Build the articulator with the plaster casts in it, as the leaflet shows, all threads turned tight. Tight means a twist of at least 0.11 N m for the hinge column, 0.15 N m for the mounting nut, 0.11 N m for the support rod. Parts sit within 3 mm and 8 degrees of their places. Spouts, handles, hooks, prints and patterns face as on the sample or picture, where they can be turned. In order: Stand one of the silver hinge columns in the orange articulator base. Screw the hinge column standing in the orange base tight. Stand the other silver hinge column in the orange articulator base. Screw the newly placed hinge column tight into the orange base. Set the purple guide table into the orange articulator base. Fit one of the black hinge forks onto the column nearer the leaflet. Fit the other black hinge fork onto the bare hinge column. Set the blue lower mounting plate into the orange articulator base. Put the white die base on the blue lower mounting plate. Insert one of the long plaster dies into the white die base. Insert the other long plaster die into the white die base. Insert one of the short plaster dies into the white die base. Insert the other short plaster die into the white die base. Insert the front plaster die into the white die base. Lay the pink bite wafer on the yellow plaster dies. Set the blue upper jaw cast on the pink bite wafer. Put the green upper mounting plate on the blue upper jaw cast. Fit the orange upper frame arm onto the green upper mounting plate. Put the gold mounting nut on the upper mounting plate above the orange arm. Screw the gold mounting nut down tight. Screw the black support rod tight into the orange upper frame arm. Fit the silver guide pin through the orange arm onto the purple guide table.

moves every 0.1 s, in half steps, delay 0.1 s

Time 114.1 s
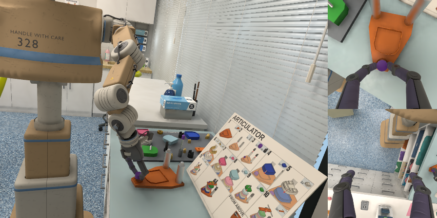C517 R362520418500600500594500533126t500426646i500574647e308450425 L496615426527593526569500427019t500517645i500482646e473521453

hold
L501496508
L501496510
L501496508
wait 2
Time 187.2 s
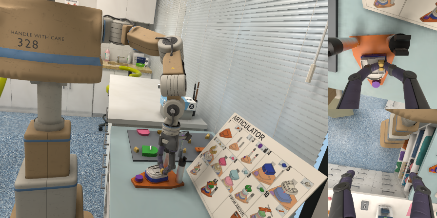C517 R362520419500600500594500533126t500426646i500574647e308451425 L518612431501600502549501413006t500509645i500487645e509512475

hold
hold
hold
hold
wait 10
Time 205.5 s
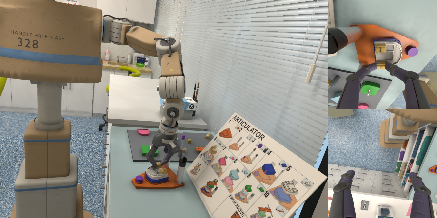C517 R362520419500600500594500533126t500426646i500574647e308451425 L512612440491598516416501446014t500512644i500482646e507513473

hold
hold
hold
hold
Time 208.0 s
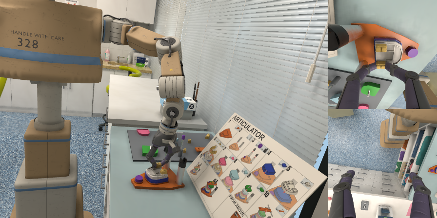C517 R362520419500600500594500533126t500426646i500574647e308451425 L512611440491598516415501447014t500512644i500482646e507513474

L495504507502500500500t500486494i500524490
L495498507t500500501i500501500
L495498505t500502500i500498500
L495494505t500504500i500497500
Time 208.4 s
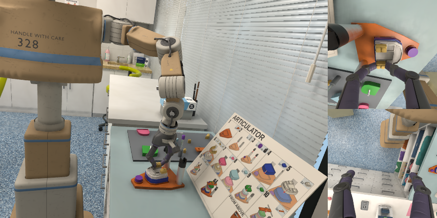C517 R362520418500600500594500533126t500426646i500574647e308451425 L512611440491598516415501447015t500513644i500481647e507513473

L495484505i500498500
L497468504
L498442502
L499420506500496500500t500503501
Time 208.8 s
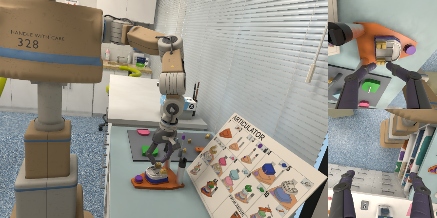C517 R362520419500600500594500533126t500426646i500574647e308451425 L512607440491598516415501447022t500517644i500478647e508511474

L506406517498482500500t500504501e524438531
L514408530498466498500t500505502e528434544
L522424543498448498500e534442561
L525442554498438498500t500503501e535466571
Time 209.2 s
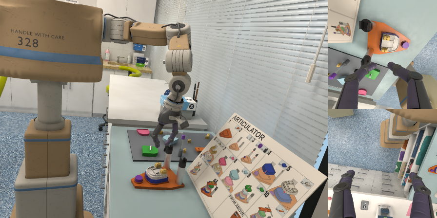C517 R362520419500600500594500533126t500426646i500574647e308450425 L514590444490599513425501434026t500521646i500478647e514499482

L529454556498432498500e536484579
L531466557499430496500e530490579
L530476559499428496500e524494578
L529482556499426496500e518496575
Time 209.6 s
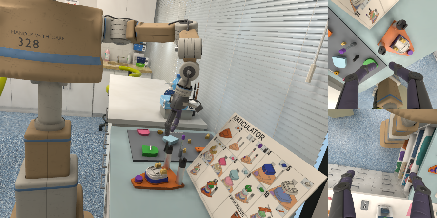C517 R362520419500600500594500533126t500426646i500574647e308451425 L520582454488599505464501407028t500523646i500478647e521494498

L529488556501428494500
L529492556501428494500
L529496556501428494500
L529502556501430494500
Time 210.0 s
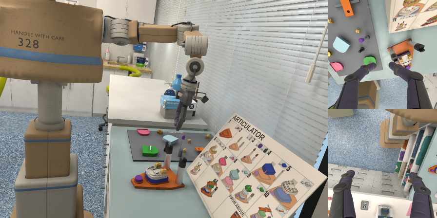C517 R362520419500600500594500533126t500426646i500574647e308451425 L527580466490600499515500401029t500523646i500478647e525495515

L529510556503428494500
L529516556503428494500
L529522554505430495500
L529530554505430495500
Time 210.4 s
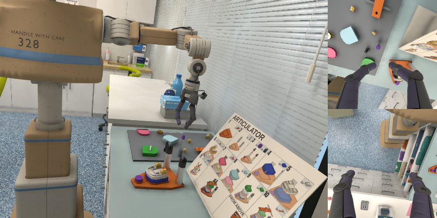C517 R362520419500600500594500533126t500426646i500574647e308451425 L533583477495600497561500421029t500523646i500478647e525500527

L527540552504432497500
L525552552504434497500
L524566546504442497500
L519574539503450496500
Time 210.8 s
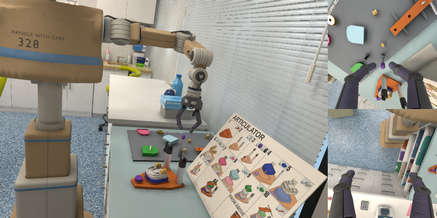C517 R362520419500600500594500533126t500426646i500574647e308451425 L540593487499600499591501458029t500523646i500478647e524504534

L512578530502464498500
L508576519500478498500
L503558508500490498500
L499538504
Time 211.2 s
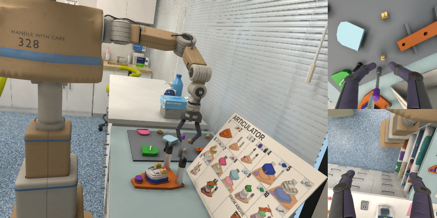C517 R362520419500600500594500533126t500426646i500574647e308451425 L543609492500600501598501480029t500523646i500478647e525506532

L498516502498498500500
hold
hold
hold
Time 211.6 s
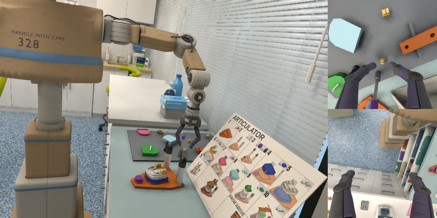C517 R362520419500600500594500533126t500426646i500574647e308451425 L543613493500600500598500481029t500523646i500478647e525507530

hold
hold
hold
L496496499
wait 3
L500504502t500497499i500504499
L499514504t500492497i500512496
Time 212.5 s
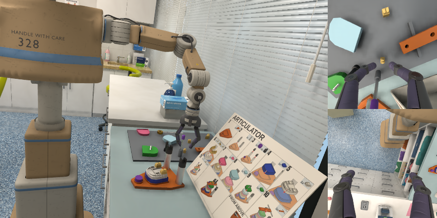C517 R362520419500600500594500533126t500426646i500574647e308451425 L543613492500600500598500481028t500523646i500478647e525507530

L497520504500502498500t500496499i500506498
L497520504t500492498i500512496
L498516502t500503502i500494502
L498510502
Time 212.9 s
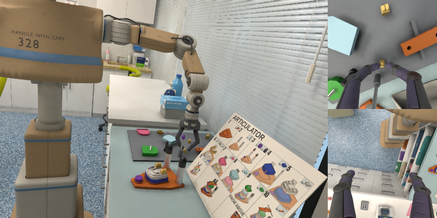C517 R362520419500600500594500533126t500426646i500574647e308451425 L543618493500600500598500480011t500516644i500488644e525509528

hold
hold
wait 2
Lt500495500i500504501
Li500504500
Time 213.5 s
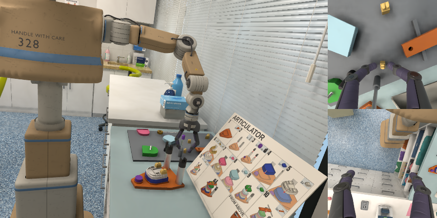C517 R362520419500600500594500533126t500426646i500574647e308451425 L543619493500600500598500480024t500520646i500480646e525509527

Lt500495500i500505500
Lt500495500i500506500
Lt500495500
Li500505500
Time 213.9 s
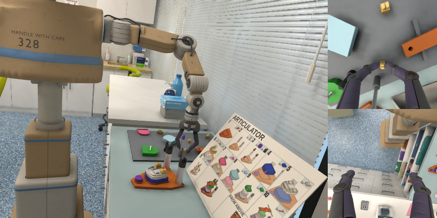C517 R362520419500600500594500533126t500426646i500574647e308451425 L543619493500600500598500480013t500515646i500485647e525509527

Lt500495498i500508497
Lt500485492i500523488
Lt500476486i500534478
Lt500479489i500531482
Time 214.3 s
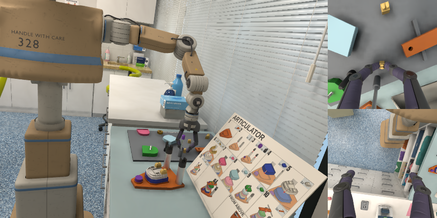C517 R362520419500600500594500533126t500426646i500574647e308451425 L543619493500600500598500480007t500511646i500488646e525509527

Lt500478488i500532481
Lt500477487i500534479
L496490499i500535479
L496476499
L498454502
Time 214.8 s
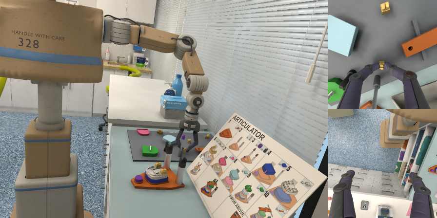C517 R362520419500600500594500533126t500426646i500574647e308451425 L543618492500600500598500480005t500510645i500488646e525509527

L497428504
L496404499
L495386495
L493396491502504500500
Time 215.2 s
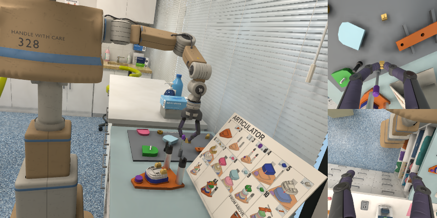C517 R362520419500600500594500533126t500426646i500574647e308451425 L543603492501600499598499480000t500505643i500495643e524506535

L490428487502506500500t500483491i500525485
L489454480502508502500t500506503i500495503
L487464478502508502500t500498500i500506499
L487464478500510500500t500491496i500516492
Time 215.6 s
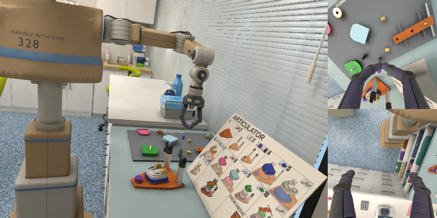C517 R362520419500600500594500533126t500426646i500574647e308451425 L541589489500600500597500476000t500507644i500494645e524504537

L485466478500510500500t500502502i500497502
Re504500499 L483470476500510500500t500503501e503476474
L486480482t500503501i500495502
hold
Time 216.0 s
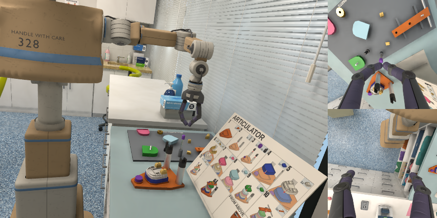C517 R362520419500600500594500533126t500426646i500574647e308451425 L539583484500600500595500469001t500509646i500492646e525502533

hold
hold
L503504506500498500500t500512500i500488500
L509514511500496500500
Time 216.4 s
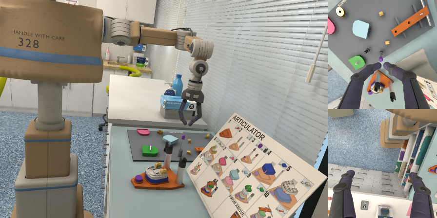C517 R362520419500600500594500533126t500426646i500574647e308451425 L539583484500600500595500469004t500511646i500490647e525501532

L518534517500494500500
L525552524500492500500
L529568526500490498500
L529578524498490498500e502520488
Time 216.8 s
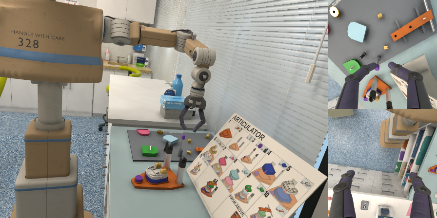C517 R362520419500600500594500533126t500426646i500574647e308451425 L543592487500600501596501474027t500522646i500479647e525502533

L521580521498492498500e501522480
L512570514e501522478
L505550507e503516478
L499532504e502514486
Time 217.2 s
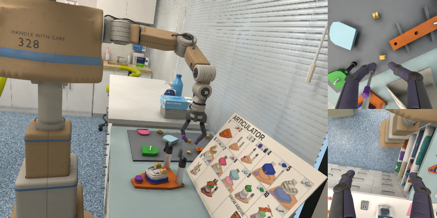C517 R362520419500600500594500533126t500426646i500574647e308451425 L548608491500600501598500478027t500522646i500479647e525506529

L498514502
L498502502500498500500
L498496502500498500500
hold
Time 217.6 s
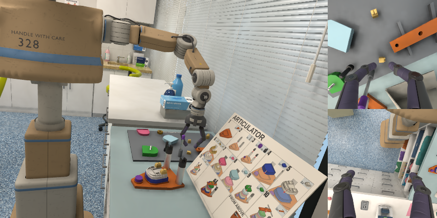C517 R362520419500600500594500533126t500426646i500574647e308451425 L548611491500600500598500479027t500522646i500479647e525508528

L496498501
L496504501
L496512501
L496520499
L496524501
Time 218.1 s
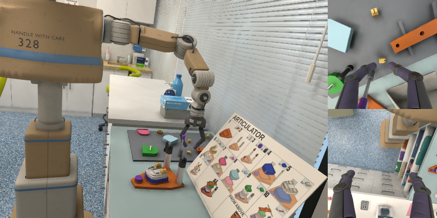C517 R362520419500600500594500533126t500426646i500574647e308451425 L548613491500600500598500479027t500522646i500479647e525508527

L498524502
L498520502
L498514500
L498508502
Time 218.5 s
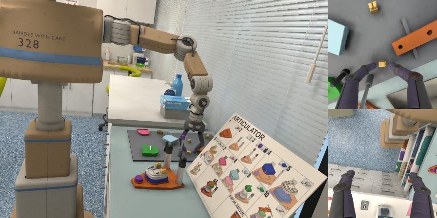C517 R362520419500600500594500533126t500426646i500574647e308451425 L548618491500600500598500479027t500522646i500479647e525510524

hold
L496498501
hold
hold
Lt500495500i500505500
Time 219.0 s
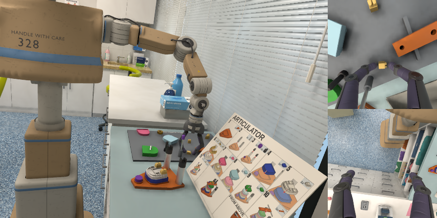C517 R362520419500600500594500533126t500426646i500574647e308451425 L548620491500600500598500479027t500522646i500479646e525511523

Lt500498500i500501500
Lt500495499i500508498
Lt500491497i500515495
Lt500487495i500519492
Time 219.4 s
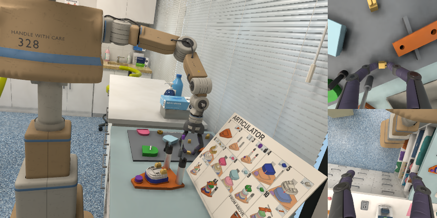C517 R362520419500600500594500533126t500426646i500574647e308451425 L548620491500600500598500479021t500519646i500482646e525511523

Li500516494
L498496502t500488496
hold
Lt500489496i500516494
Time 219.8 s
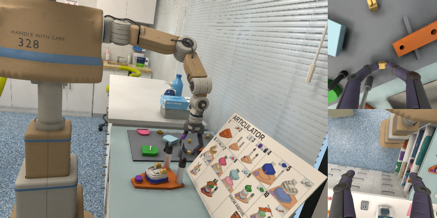C517 R362520419500600500594500533126t500426646i500574647e308451425 L548620491500600500598500479014t500516645i500486645e525511523

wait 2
L498486502500496500500
L499476504500490500500
L503470510498476500500
L506470519500458500500
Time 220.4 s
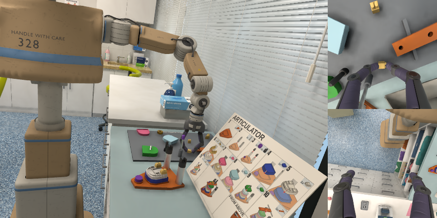C517 R362520419500600500594500533126t500426646i500574647e308451425 L548617491500600500599500484014t500516645i500485645e525510524

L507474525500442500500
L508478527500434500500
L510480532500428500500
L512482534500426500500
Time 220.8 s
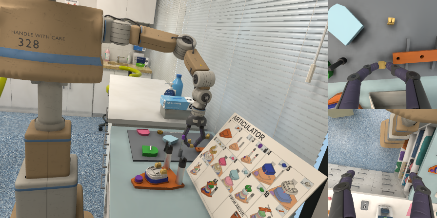C517 R362520419500600500594500533126t500426646i500574647e308451425 L550613496500600500597500525014t500516645i500485645e525509530

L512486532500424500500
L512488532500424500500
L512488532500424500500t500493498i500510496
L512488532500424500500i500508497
